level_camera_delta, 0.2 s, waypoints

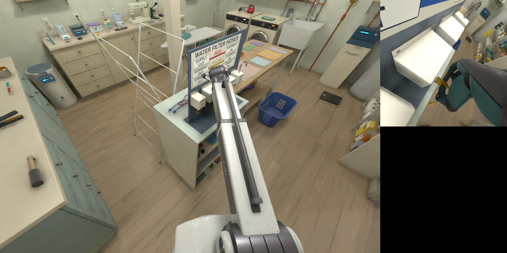R 167 583 724, -17 98 -12, 70 20 68, 0, tips 19 35 105, 20 59 103, 7 32 70, -8 29 64, -17 31 56. Base. Head 0 49. Camera 1682, 0 75 66, 100 0 0

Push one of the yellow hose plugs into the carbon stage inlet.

R499498501t502515490i502488492m500500500r499500498l501500501 B500500500 E500499
